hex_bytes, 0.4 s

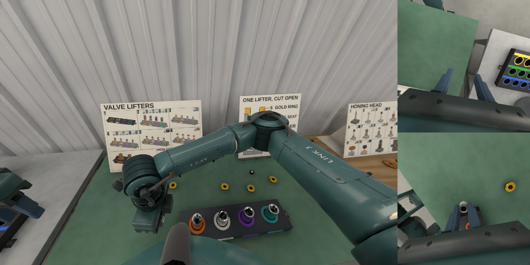R -111 425 148, -2 100 1, 6 0 100, 18. L -409 338 125, 0 100 0, -99 0 -12, 50. Base. Head -7 38. Camera 510, 0 62 79, 100 0 0

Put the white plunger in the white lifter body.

3748886A3800800800FF98008008008008008008C1800800800800800
